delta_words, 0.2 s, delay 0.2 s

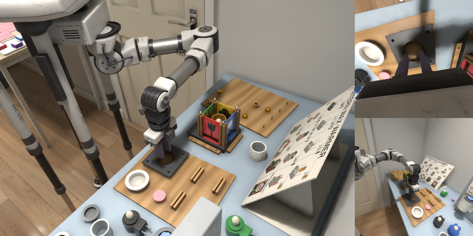R -101 695 615, 1 100 0, 57 0 82, 28. Base. Camera 754, -6 66 75, 100 8 0

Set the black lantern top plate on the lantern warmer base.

R right 1 down 24 near 1 tipaway 0 B500500500
